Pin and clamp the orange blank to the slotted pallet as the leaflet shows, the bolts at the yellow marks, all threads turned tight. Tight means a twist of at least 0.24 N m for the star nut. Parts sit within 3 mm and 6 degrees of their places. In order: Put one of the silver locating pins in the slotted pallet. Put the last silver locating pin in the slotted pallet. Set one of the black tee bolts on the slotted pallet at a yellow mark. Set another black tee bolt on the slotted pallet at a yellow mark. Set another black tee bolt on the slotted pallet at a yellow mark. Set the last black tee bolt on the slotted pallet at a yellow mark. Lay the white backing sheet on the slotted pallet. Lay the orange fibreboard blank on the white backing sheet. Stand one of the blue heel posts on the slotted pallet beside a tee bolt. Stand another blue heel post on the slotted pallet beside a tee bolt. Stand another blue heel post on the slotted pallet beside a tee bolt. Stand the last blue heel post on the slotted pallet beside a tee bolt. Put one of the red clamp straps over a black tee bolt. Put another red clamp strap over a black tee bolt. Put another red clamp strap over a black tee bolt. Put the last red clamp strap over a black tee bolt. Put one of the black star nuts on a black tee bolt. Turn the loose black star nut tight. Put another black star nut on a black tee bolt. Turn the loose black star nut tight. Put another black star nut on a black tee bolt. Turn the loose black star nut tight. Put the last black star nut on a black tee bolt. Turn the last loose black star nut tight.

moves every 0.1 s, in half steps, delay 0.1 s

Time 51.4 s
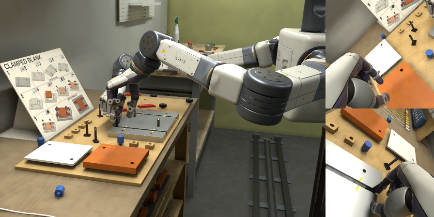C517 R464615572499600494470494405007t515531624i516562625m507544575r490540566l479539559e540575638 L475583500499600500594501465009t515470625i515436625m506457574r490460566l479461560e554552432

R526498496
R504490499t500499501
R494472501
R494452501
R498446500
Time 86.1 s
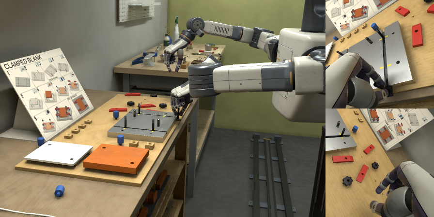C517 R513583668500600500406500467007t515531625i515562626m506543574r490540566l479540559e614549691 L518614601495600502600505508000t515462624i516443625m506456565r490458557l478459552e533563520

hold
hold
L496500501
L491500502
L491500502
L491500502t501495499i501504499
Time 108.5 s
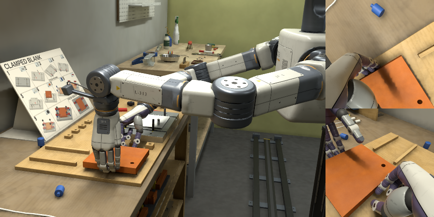C517 R477618522508587451402496479003t515534624i516559625m506544574r490540566l479539560e537581624 L465608492510571570510430570096t515511623i521396625m504394625r487395622l472397603e542560448

R498500489 L502500509
Lm500503500
R502498492498498500500i499504501 L501502506i500502501
Ri499505501 Lm500505501r501503500
Ri499506501 Li500503501
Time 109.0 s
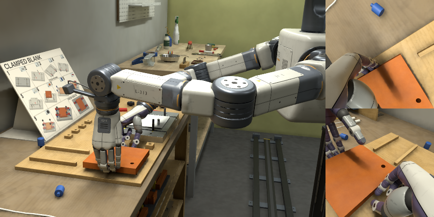C517 R477618521508587451402497479002t515534624i516557624m506544574r490540566l479539560e537581624 L465608492509572569510430571096t515511623i521395625m504393625r488394621l472397603e542560448

Ri499506501 Li500503501m500506501
Ri499507501 Lr500503501
R501494494i499507502 L500496508m499506501
R501488494i499508502 L500490508i500503501m499506502r500503501
R501474494 L502476509m499507502
R502460492 L502462509
R502446492i499507502e490468500 L502448509m500508501r500503501
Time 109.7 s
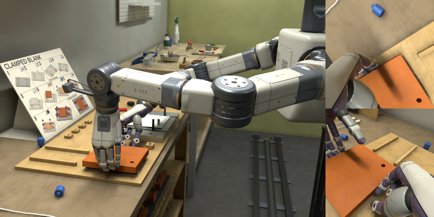C517 R477616521508587451402497479003t515534624i516559625m506544574r490540566l479539560e537579624 L465605492509572569510430571096t515511623i521395625m504394625r488395621l472397603e542558448

R502434492 L502438509
R502436492 L502440511m500508501
R504452493 L502456511m499508501
R504470493 L502474511m499509501
Ri499506501 Li500503501
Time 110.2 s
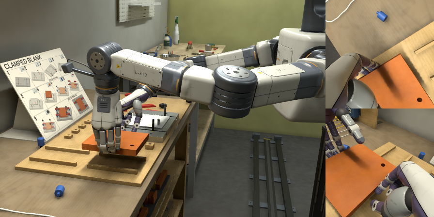C517 R477603521508587451402497479003t515534624i515560626m506544574r490540566l479539560e535573624 L465593492509572569510431571096t515511623i521396625m504394625r488395622l472397603e541553449

hold
R502496492
Li500503501m500509501
R503496495
R504496501 L504498519m500510501
R506496512 L506498530r499502500
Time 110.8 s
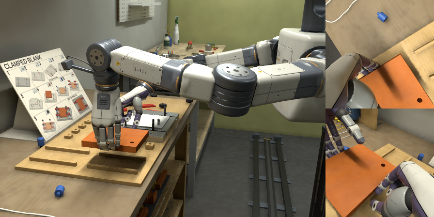C517 R477603522508587451402497479003t515534624i515560626m506544574r490540566l479539560e535572625 L465592492509572569510431571096t515511623i521396625m504395625r488396622l472397603e541553449

R509494533i499506501 L509498551
R515494553 L513500571
R518496576e522498573 L518498594m500510502r500501501
R520496591498500500500i499507501e530494585 L520498609505502497500i500503501e481502537
R521494599 L523498616e476500544
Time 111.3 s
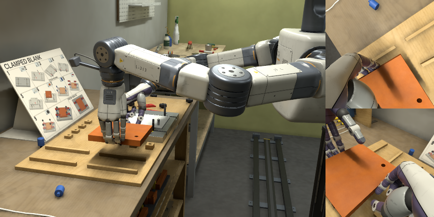C517 R480603538508587451402497480003t515534624i516560625m506544574r490540566l479539560e540572640 L468592509510572569510430571096t515511623i521396625m504395625r487395622l472397603e538554454

R522494601 L522498620e477502548
R522494601 L522498618e476502552
R524494602 L524500620r500501500
R522494601 L522498620
R524496602500498498500 L524498620504502499500m499511501
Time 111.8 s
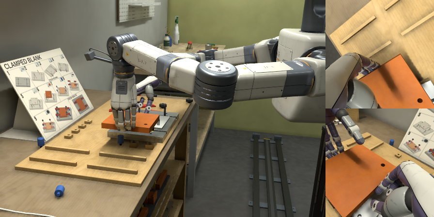C517 R486602565508587451402497480004t515534624i515561625m506544574r490540566l479539560e554571662 L473592536511572569510430571096t515511623i521396625m504395625r487395622l472397603e532554467

R522494601 L524498620
R523494599498500500500 L522498618r500501500
R523496599 L522498618m500511501e484494580
R521496599 L522498618e487490583
R520496591 L522498610504502499500
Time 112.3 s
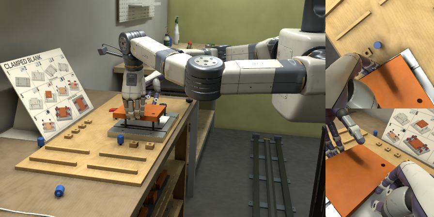C517 R491602592508587451402498481004t515534624i515561625m506544574r490540566l479539560e572567677 L478592563511572569510430571096t515511623i521396625m504395625r487396622l472397603e529552486

R517498578i499506501 L521500595
R512506554 L517510571
R507518530 L511520550
R504522511 L506526528r500499500
R502520498 L505522515504500499500
